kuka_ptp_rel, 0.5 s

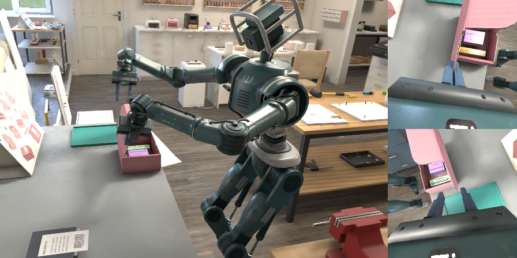R joints 68 42 -39 73 93 -96 -59, 570 -242 213, 13 58 -80, 99 -11 8, 40. L joints 81 35 -74 79 98 -69 -52, 583 97 162, 18 -53 -83, -98 -1 -20, 2. Torso joints 391. Base. Camera 677 1204 688, -27 -88 -39, -96 27 5

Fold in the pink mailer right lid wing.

R: PTP_REL {A1 -1.02, A2 1.13, A3 -0.39, A4 4.50, A5 -3.29, A6 2.76, A7 -3.20}
L: GRIP(0.0)
